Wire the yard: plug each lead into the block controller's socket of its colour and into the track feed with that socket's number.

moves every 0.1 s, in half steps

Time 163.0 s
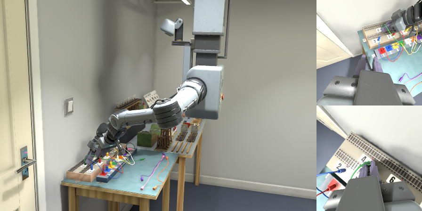C512 R401672659454584473449500586011e504605710 L430639606454576545570500571022e510564520

R500496500
R500496500500500500500
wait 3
R500498500500500500512
R500500500
hold
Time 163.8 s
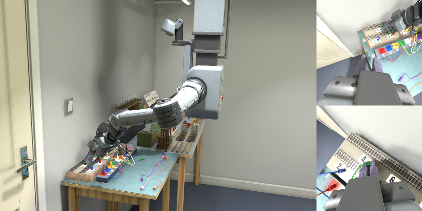C512 R401672659455585473449500586011e503604710 L430639606454576545570500571022e510564520

hold
L501500504498504501500
L506502508497510502500
L510500520493524510500
L513500535487540517500
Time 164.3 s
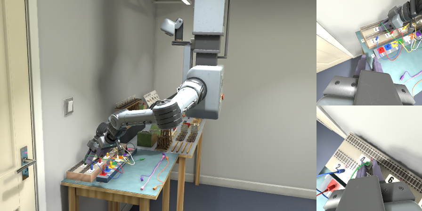C512 R400672659454585473449500586022e503604710 L431639608455576547576505564022e510566521

R506496495 L521500552483558525500
R512486499 L526500563479572533500
R522466506 L530500567480578537500
R526446518 L528498571482580540500
R530426520 L527498570484580542500
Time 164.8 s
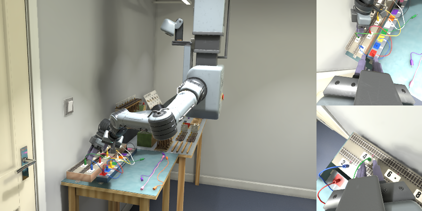C512 R404664661454585473449500586023e507609715 L438639625468574559592539502022e505577525

R531414522498502501500 L529500570486580542500
R532412536496510505500 L529500570489580545500
R533420552496520508500 L530500567492580546500
R544436577493532515500 L530498567494578546500
R551454596493540520500 L530498567497578547500
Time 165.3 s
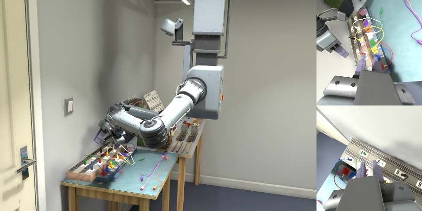C512 R414642673444580477462500593023e518620723 L445638644487571569544567440022e497588535

R560474612492544523500 L532500571499578546500
R562486615495544524500 L531500569502578546500
R568494616497538520500e593506633 L530500567506576548500
R570498615497530517500 L529500566508576548500
R569500613498520511500 L530500567513576548500
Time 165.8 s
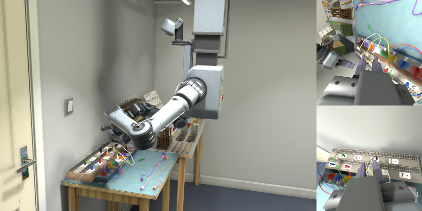C512 R431638705425566498498501600023e543626754 L454638663509568573463570439022e485595549

R569502611500512507500 L530502567514576547500
R571502609e599488557 L532514564517576547500
R569500611e594484547 L530528565519574546500
R571502609501492494500e583474548 L530550565523574545500
R571504607500484490500e569454561 L530568565526574543500
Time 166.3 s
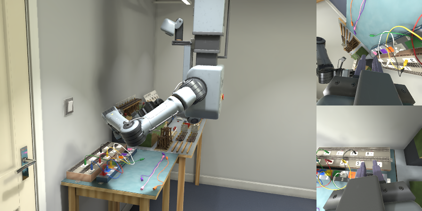C512 R450638735424565501501500600023e569622771 L462645682532565569411546498022e474598568

R572504608501476484500 L530582565529572543500
R571504604501472482500 L529586563530570540500
R565504591501472484500 L526578553528562534500
R554504577502476486500 L518566541526552528500
R538502552502484489500 L512550526519534519500
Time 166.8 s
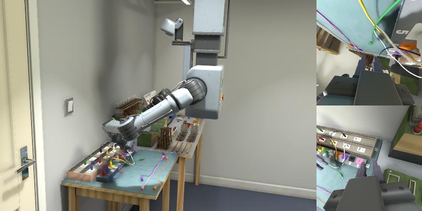C512 R468639762435575485477500597023e584603788 L469666698551561560420507560022e469600593

R520500530501490494500 L505532514510518510500
R508502511 L502522503
L503516500500502503500
L500510500
L500504500500500500500
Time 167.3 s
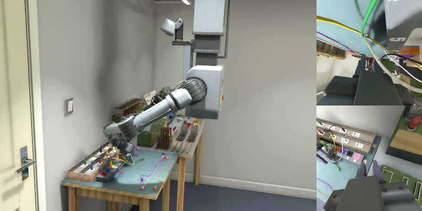C512 R471639766438576482473500596023e586600789 L470672700553562559425500567022e469600599

L500502500
hold
hold
hold
L502500503
L509502508500498500500
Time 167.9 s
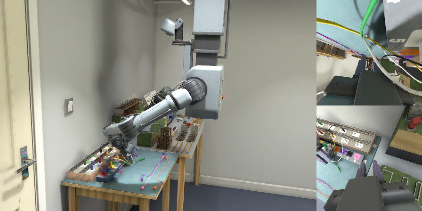C512 R471639766438576482473500596023e586600789 L470673700553562559425500567022e469600599

R501500502 L520508520500496500500
L530516530500494500500
L533526538500494500500
L532534536500494500500
L522534526
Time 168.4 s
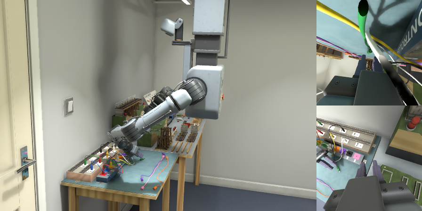C512 R471639766438576482473500596023e586600789 L477678708550561561422501563022e472606603

L513532511
L502520503
L500510500
hold
hold
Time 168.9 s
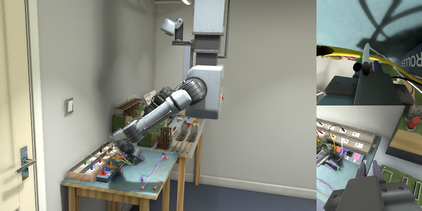C512 R471639766438576482473500596023e586600789 L479683710550561561422500563022e474607606

L500502500500498500478
hold
hold
hold
hold
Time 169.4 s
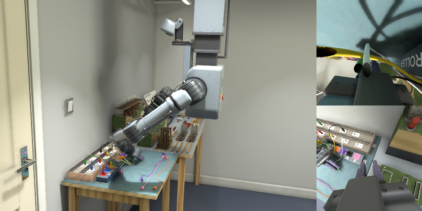C512 R471639766438576482473500596023e586600789 L479683710549561562421500562011e474608605

hold
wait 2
L502498499
L502490499
L499470498
L498448497497496500500
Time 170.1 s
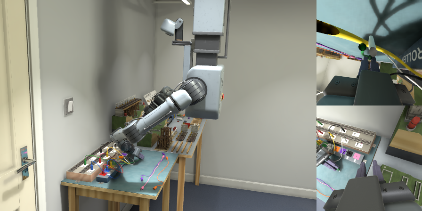C512 R471639766438576482473500596023e586600789 L479680710549561562421500562011e473607604

L492428489491486492500
L486414481485474483500
L476412471478456474500
L469422461472442466500
L466444453470434460500
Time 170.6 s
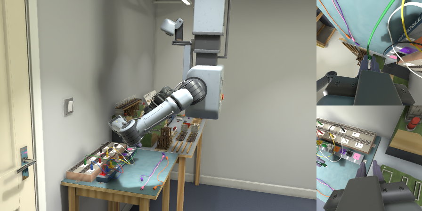C512 R471639766438576482473500596023e586600789 L474658703539564566408525531011e472604588

L464464452471430454500
L463482450473428453500
L462496451476428453500
L463502453477426452500
L465502456479426451500
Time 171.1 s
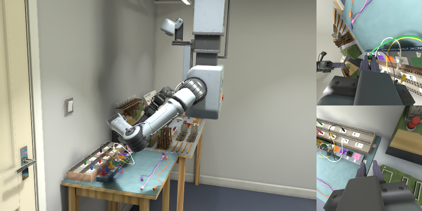C512 R471639766438576482473500596023e586600789 L464653689521567571432562462011e479606572

L466502460482426451500
L467502465484424452500
L469502471487424452500
L468502474490424450500
L471500477493424450500
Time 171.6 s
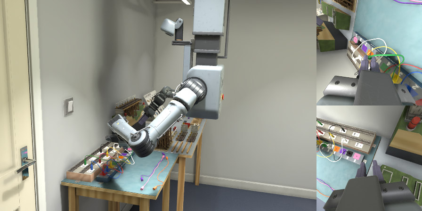C512 R471639766438576482473500596023e586600789 L455654680502571570507570429010e485609564

L472500479494424452500
L474502485497422452500
L473502490500422453500
L476502495502422452500
L478500497504420452500e517526520
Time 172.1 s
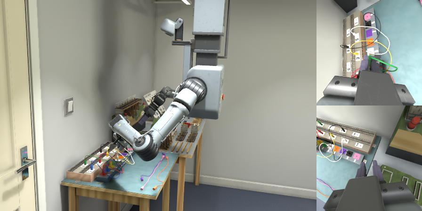C512 R471639766438576482473500596023e586600789 L448654675486575565579548462010e490613564

L475500496507420455500
L478504497508420457500
L478512497511422457500
L482524496512428462500
L486538495510444473500
